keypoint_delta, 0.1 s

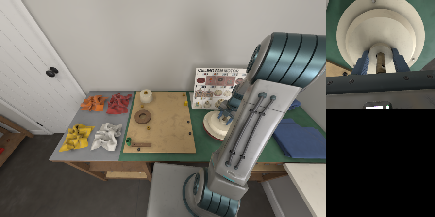R 368 603 413, 0 100 0, 60 0 -80, 47. Base. Camera 716, 0 77 64, 100 0 0

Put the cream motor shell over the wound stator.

R499501500506500492494500508 B500500500
